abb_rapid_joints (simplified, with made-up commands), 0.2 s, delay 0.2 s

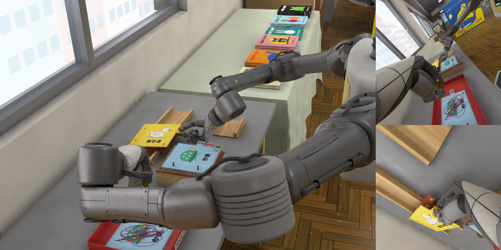R joints 45 53 -52 114 -154 74 68, 661 -209 55, 99 -2 -12, -12 0 -99, 0, tips 18 44 131, 19 57 132, 7 48 69, -11 46 61. L joints 74 89 -91 95 -18 57 89, 554 315 213, 0 -31 -95, -17 94 -30, 16, tips 16 -33 134, 26 -65 135, 7 -65 134, -11 -47 60. Torso joints 651. Base. Camera 139 1069 816, 32 -82 -47, -94 -34 -5
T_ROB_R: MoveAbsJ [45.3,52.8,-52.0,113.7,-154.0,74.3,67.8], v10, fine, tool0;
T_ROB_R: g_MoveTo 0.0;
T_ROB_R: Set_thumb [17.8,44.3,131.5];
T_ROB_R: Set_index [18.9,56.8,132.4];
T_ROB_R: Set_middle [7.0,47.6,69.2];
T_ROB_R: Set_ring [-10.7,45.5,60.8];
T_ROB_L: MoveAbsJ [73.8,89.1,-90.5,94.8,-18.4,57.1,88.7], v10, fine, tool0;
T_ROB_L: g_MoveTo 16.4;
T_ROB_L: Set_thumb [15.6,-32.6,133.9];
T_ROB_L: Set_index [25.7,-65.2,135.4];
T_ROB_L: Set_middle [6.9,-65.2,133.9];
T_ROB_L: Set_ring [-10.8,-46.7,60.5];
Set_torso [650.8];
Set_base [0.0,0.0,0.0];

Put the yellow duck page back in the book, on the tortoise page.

T_ROB_R: MoveAbsJ [46.8,53.8,-50.6,115.3,-151.5,76.4,67.3], v100, fine, tool0;
T_ROB_R: Set_thumb [20.7,73.4,116.2];
T_ROB_R: Set_index [23.7,28.6,116.3];
T_ROB_R: Set_middle [7.0,48.0,68.0];
T_ROB_R: Set_ring [-10.7,45.3,61.1];
T_ROB_L: g_MoveTo 1.1;
T_ROB_L: Set_thumb [9.6,-46.6,129.7];
T_ROB_L: Set_index [23.8,-58.0,133.0];
T_ROB_L: Set_middle [6.6,-59.2,131.4];
T_ROB_L: Set_ring [-10.8,-46.2,60.4];
